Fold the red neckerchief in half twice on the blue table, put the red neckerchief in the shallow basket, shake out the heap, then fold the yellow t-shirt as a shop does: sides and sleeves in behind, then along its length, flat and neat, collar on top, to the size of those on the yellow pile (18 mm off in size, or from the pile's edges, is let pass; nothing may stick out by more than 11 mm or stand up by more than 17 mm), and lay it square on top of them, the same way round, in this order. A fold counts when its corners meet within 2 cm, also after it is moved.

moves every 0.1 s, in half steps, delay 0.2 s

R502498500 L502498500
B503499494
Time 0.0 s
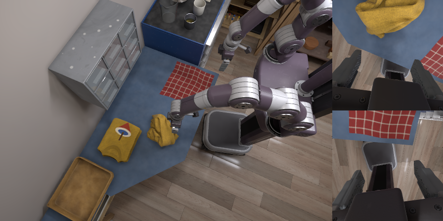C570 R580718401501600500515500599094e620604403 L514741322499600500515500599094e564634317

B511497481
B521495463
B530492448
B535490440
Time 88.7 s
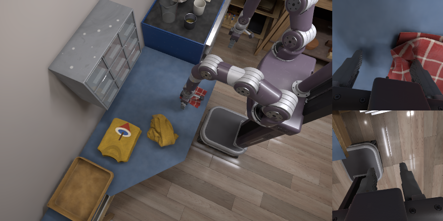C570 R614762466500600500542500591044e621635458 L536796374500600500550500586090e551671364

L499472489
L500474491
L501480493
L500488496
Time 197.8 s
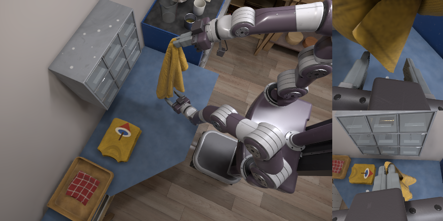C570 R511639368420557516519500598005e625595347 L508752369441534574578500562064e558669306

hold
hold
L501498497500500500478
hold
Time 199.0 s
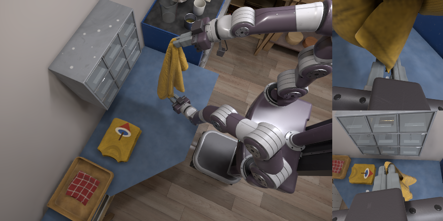C570 R511639368420557515519500598005e625595347 L508752369442534574578500562010e558669306

hold
hold
hold
hold
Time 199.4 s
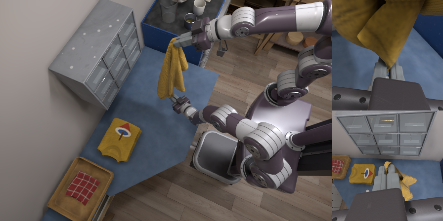C570 R510639368420557515519500598005e625595347 L508752369442534574578500562010e558669306

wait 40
L502498499500500500495
L502498499500500500495
hold
hold
hold
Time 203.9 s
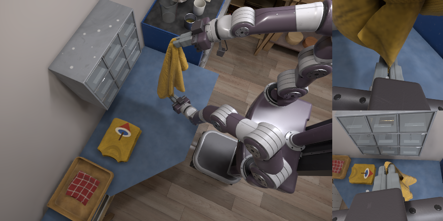C570 R511639368420557515519500598005e625595347 L508752369442534574578500562007e558669306

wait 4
R507500506 L496486482497500504500
R512500516504502500500 L489472468493498508500
R515500522506502499500 L483460459488498512500
R516502525506502499500 L481454454487498515500
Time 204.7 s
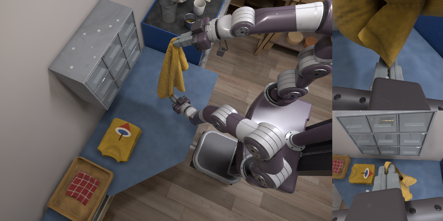C570 R511640369420557516519499598005e625595347 L507751367441535573578502562007e558666304

R516506530509502500500 L479446450485498516500
R517508532509504500500 L478444448483498517500
R519510531508504498500 L477440447482498517500
R519510531510502498500 L478438448479498516500
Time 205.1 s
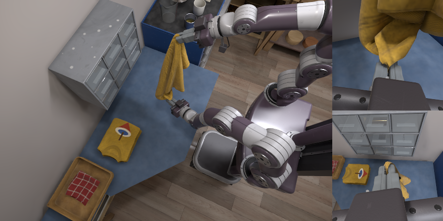C570 R514641376420556521521493598005e626594347 L502739356436535568576519562007e558655298

R518510529510502498500 L479436450479498516500
R517512527510502498500 L480434452479498516500
R515514526511500499500 L481436456478500515500
R515518526509500500500 L482434458478500515500
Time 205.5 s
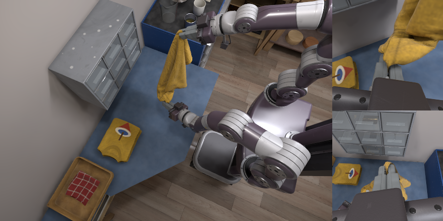C570 R517644382421556525522487597005e627594347 L498727346431537562572535559007e560642290

R515522528510502498500 L484432457476502514500
R517528527510502498500 L484428457476502514500
R516530525510500498500e497498504 L484426457473502513500e526438466
R516534525510500498500e495498504 L485424458470504512500e521432470
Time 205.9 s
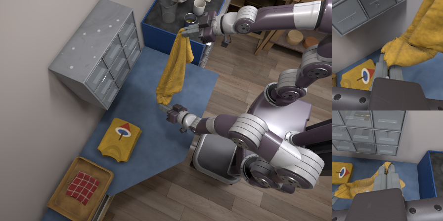C570 R520648388422555530522480595005e627594348 L494713337428540556569552551007e565629282

R515536526510500498500e492500506 L486424460470504512500e519430474
R514538524510498498500e486504509 L487422462472504511500e521432475
R512538521510498498500e486504509 L487422464472506511500e525436473
R512538516510498498500e485504509 L489420468471508509500e529442473
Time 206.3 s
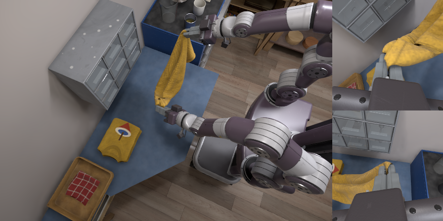C570 R523658394423554534521471593005e624595350 L491695327425545549564569534007e569614276

R510536511510498498500e485504509 L492420473473508508500e532448474
R508534507508498498500e483504510 L491418476475508507500e535456475
R506536504508498498500e480506509 L492416479477508507500e536462474
R504538500508498498500e478506510 L494408483477510507500e537464476
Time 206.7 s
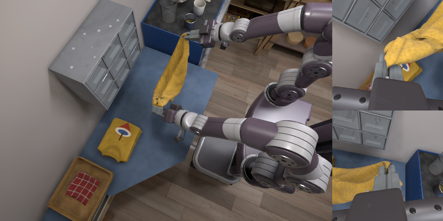C570 R524665397423553536519465592005e620596352 L489681322425549544561577518007e576603270

R504538498506496499500e487506506 L495406485477512507500e535468479
R502538499506496499500 L493402486475510507500e533474480
R502536499507496501500e486508507 L493406486476510505500e528482485
R502534499 L495412489479510503500
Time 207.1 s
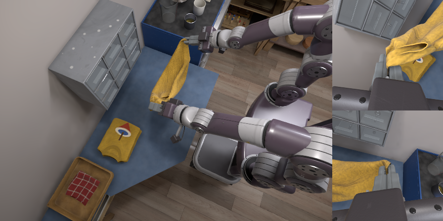C570 R524674397423552537516460590005e615598354 L487661318426554541558581499007e584597265

R504528498503498501500 L498430492486510502500
R504520498503498501500 L499444494490506502500
R502510499 L500468496495504503500
R502502499502500499500
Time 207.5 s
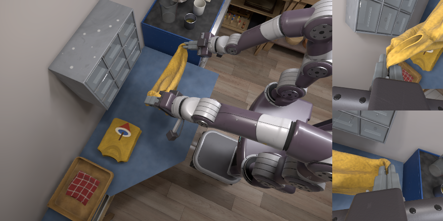C570 R524681397422550537515457589005e612601356 L486644316428557538556581483007e588595263

L504498498
hold
R504498498
hold
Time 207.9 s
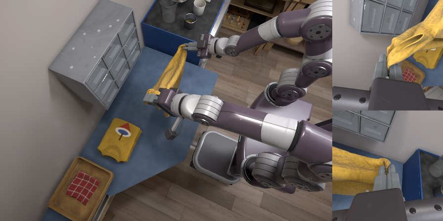C570 R524682397422550537514456589005e611601356 L486642316428557538555582481007e588594263

L502498499
hold
hold
hold
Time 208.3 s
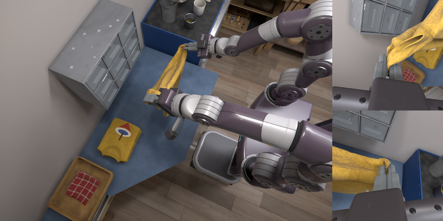C570 R524682397422550537514456589005e611601356 L486642316428557538555582481007e588595263

hold
hold
hold
hold
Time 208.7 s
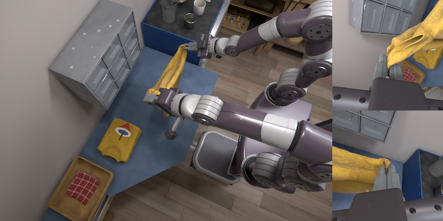C570 R524682397422550537514456589005e611601356 L486642316428557538555582481007e588595263

hold
hold
hold
R496512486496498502500 L510486513500502500500
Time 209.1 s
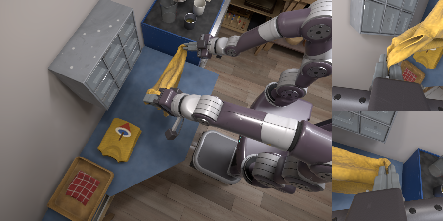C570 R524682397422550537514456589005e611601356 L486642316428557538555582481007e588595263

R492526473494498505500 L517472527500506500500
R488536466492498506500 L520464537498510501500
R487540462492496506500 L521462541500512500500
R484546457489496505500 L523460544500512500500
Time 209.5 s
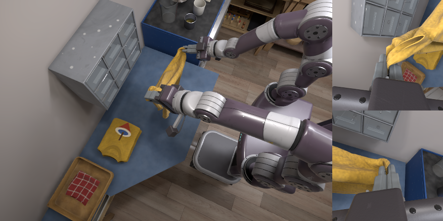C570 R523686394420549535515460590005e607603357 L488638320429558540554581480007e589594263

R483548455487496506500 L523460544500512500500
R485550454488496508500 L522462543500512500500
R486550456488496508500 L522464538500512500500
R487548458488496508500 L520470533500510500500
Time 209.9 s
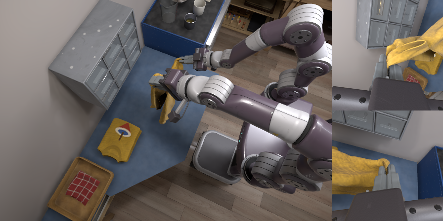C570 R519698384417548528514469594005e598609357 L493629331433558546552581474007e588594264

R488546459488496508500 L516474525502508499500
R488548461486498507500 L512480521
R489548463484498508500 L510484517500504500500
R489548463485498509500 L509486514501504502500
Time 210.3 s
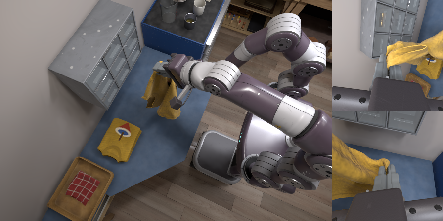C570 R516707376415546523514477596005e588617357 L495624336436558550551581472007e587594265

R492546464485500509500 L510486511501504502500
R495538471488500508500 L510486511500504500500
R498526481492500506510 L508490507
R502516490 L507492506500502500500
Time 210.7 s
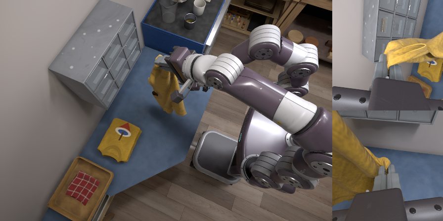C570 R513718368412543518515489598005e580626356 L497622339437558552550581470007e587594266

R503506496498498501529 L506494504
R504502498500498500500
R504502498500500500518
R504502498 L502498499
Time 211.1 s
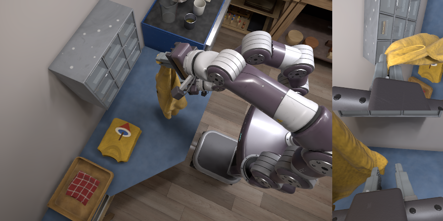C570 R513721367411542516514492599043e578629356 L498621341437558552550581470007e587594266

R504502498500500500503
R511506499501500502500
R521512501501502502500
R533520504499504503500
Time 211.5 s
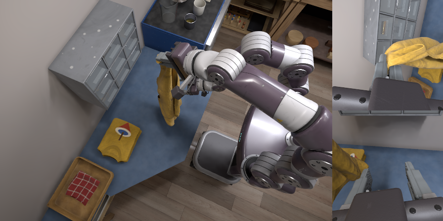C570 R514722367411542516514492599064e578630356 L497621341437558552550581470007e587594267

R543526506497506504504
R550534507496506506500
R557536509496506506500
R561538511496508506500
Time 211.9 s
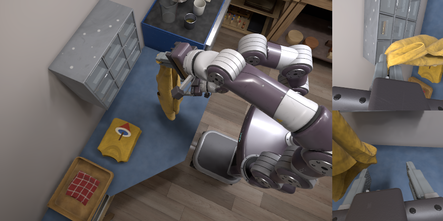C570 R522728368410540519518494598068e576636357 L498621341437558552550581470007e587594266

R562538510496510506500
R560536510496510506500
R555534509498508505503
R547528507498506505500
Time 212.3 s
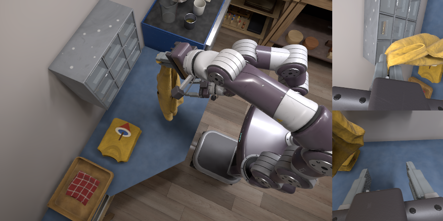C570 R534736370410537523524498597068e574648361 L497621341437558552550581470007e587594267

R538522506498506505500
R521512503
hold
hold
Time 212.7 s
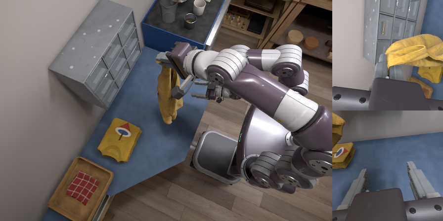C570 R543742372410534527528500596071e574657364 L498621341437558552550581470007e587594267

hold
hold
hold
hold
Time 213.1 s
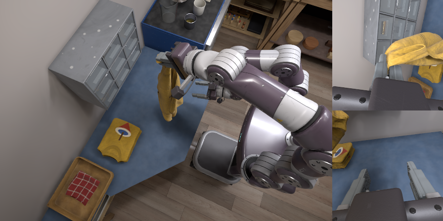C570 R543742372410534527528500596071e574657364 L497621341437558552550581470007e587594267

hold
hold
hold
hold
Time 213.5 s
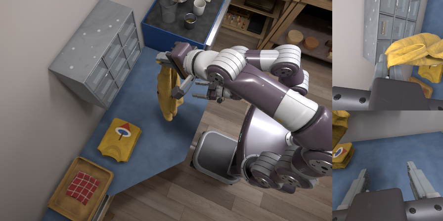C570 R543742372410534527528500596071e574657364 L497621341437558552550581470007e587594267

hold
hold
hold
hold
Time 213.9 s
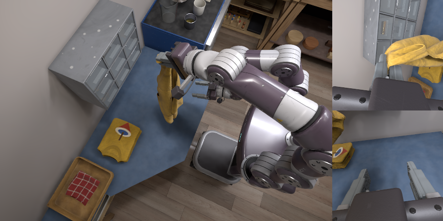C570 R543742372410534527528500596071e574657364 L497621341437558552550581470007e587594267

hold
hold
hold
hold
